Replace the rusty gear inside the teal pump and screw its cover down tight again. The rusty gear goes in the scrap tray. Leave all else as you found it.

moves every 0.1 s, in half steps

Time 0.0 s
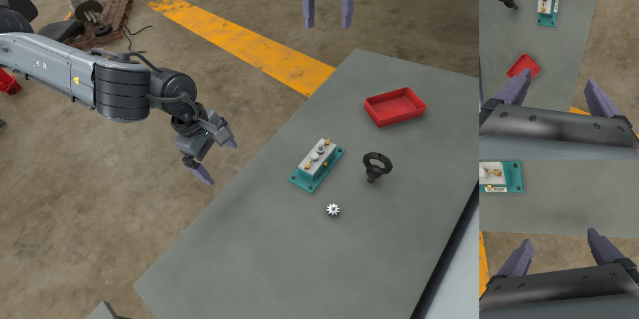C552 R465620338515599499451507413094e384539360 L537596420501596472427519565094e465555482

hold
B500496500
B501486500
B503472500
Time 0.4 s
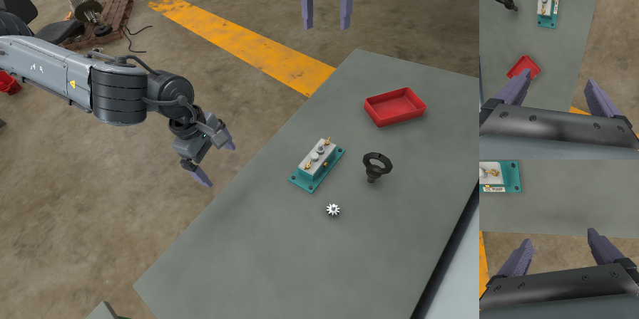C552 R463620336515599499451507413094e382539358 L535596418501596472427519565094e464555481

B505459500
B505449500
B506443500
B506440500
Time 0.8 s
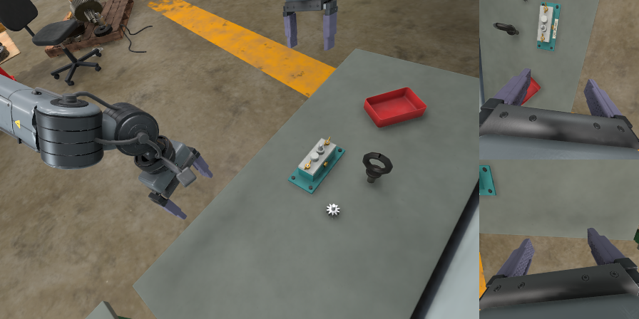C552 R449620317515599499451507413094e370539341 L522596398501596472427519565094e452555463

B506440500
B505444500
B505451500
B504462500
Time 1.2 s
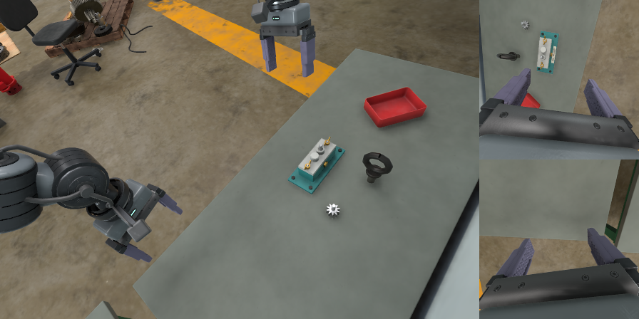C552 R436620299515599499451507413094e355539320 L509596380501596472427519565094e437555443

B502474500
B500488500
hold
hold
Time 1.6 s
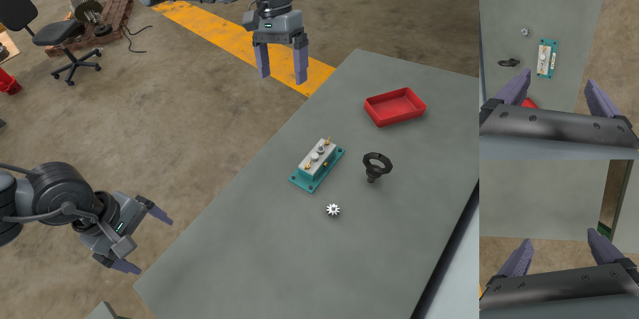C552 R432620293515599499451507413094e351539315 L505596375501596472427519565094e433555437

hold
hold
hold
hold
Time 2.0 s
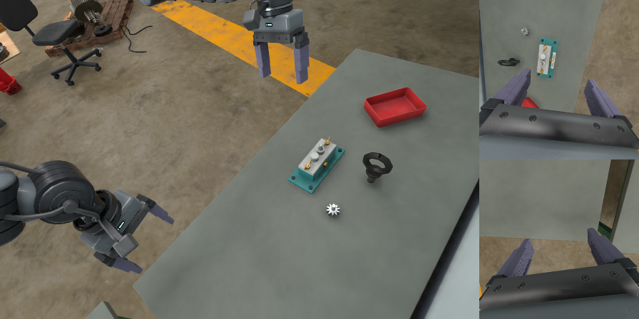C552 R433620294515599499451507413094e351539315 L505596375501596472427519565094e433555438

R502490497494500495500 L516498495506518499460
R504480495488502489500 L534494488511540498460
R508472493486502485500 L556490482517562498460
R508468493485502484500 L568488479522578494500
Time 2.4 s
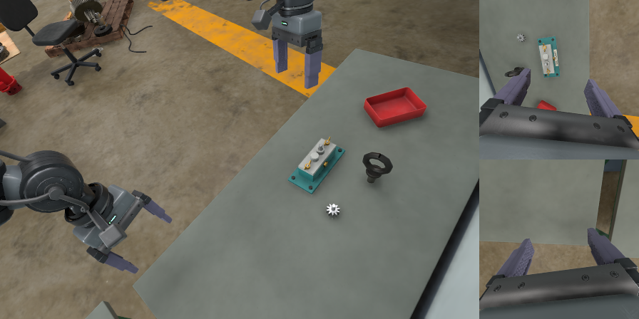C552 R433616293521597492450504413094e345540315 L512596373495598481448514584094e444552435

R509462492482502481500 L578486476521584488500
R509460492480504480500 L577488478518584486460
R507458490478504479500 L562490481514586488470
R509456492477502478500 L545492486507592490500
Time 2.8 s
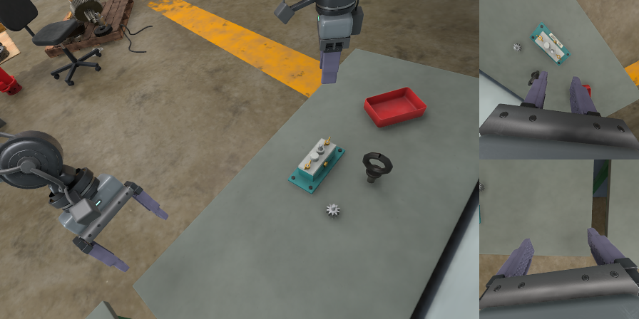C552 R436606290537590475448498414094e333538314 L529592368498600499520501598040e462544428

R508456493477502478500 L526496492502596494500
R508456493477504478500 L510498497500598497500
R509454492478504476500e459482494 L501498498500602497500
R509456492480502477500 L500500500498602499500
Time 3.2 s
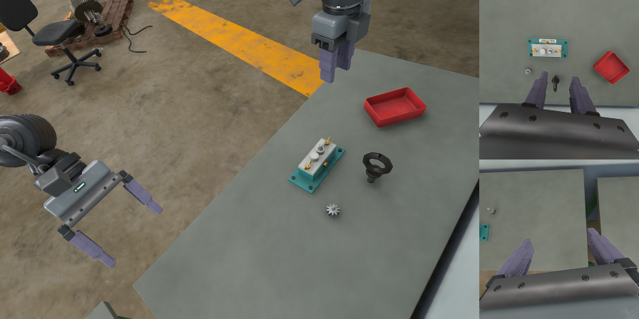C552 R437596289550577460445492417094e323534313 L531592367500600500582500557040e464542427

R506460492480502480500 L500502500500602500500
R506462492482504481500 L500500500500602500500
R505466494485504484500 L500500500500602500500
R505472496487502488500 L500500500500602500500
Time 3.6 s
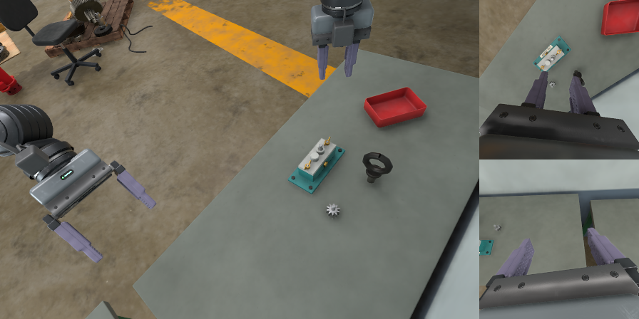C552 R438589288558564450443489419094e319531311 L531592367500600500598500482040e465541427

R504484495 L500498500500602500500
R502494497497500498500 L500498500500602500500
L500502500500602500500
L502500501500602500500
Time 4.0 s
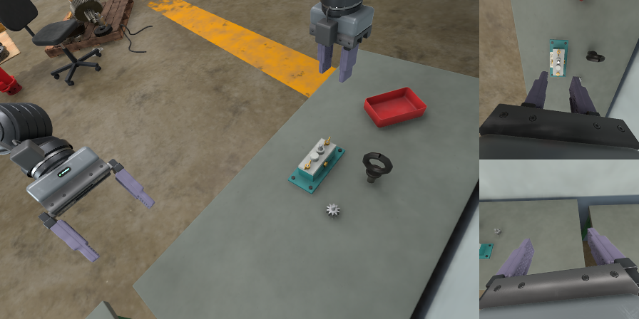C552 R439587287559562448442488419094e319531311 L531592367500600500565500424040e468539426

L500500500502602501500
L500500500502602501500
L501500498499602502500
L500498500499602502500
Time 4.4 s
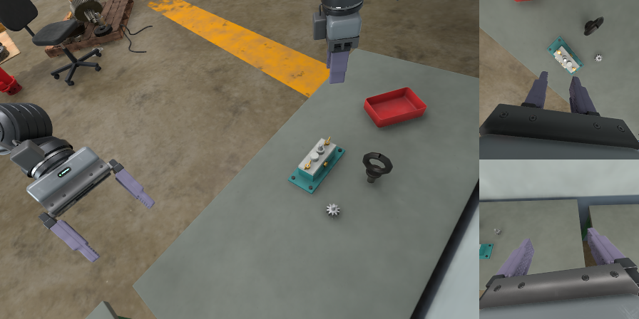C552 R439587287559562448442488419094e319531311 L531592367500600500482500402040e474534425

L500498500500602500500e520482500
L500500500500602500500e504496501
L500502500500602500500e503498500
L500500500500596500500e504496501
